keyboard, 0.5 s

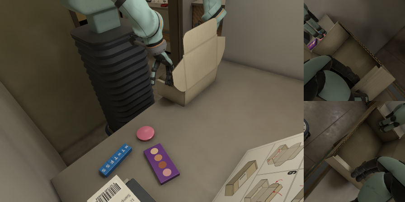R -12 349 523, -26 89 -36, 75 43 50, 54, tips 13 8 105, 18 73 106, 4 75 106. L 155 394 688, 10 99 11, 68 -15 72, 9, tips 13 -24 105, 18 -44 105, 3 -46 105. Base. Camera 1286, -8 63 77, 99 12 0

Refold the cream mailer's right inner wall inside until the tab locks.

R> d3 w2 z17 index -1 -3 0 middle 0 -6 0 L> w1 x9 thumb -1 -7 -1 index 0 -5 0 middle 0 -2 0
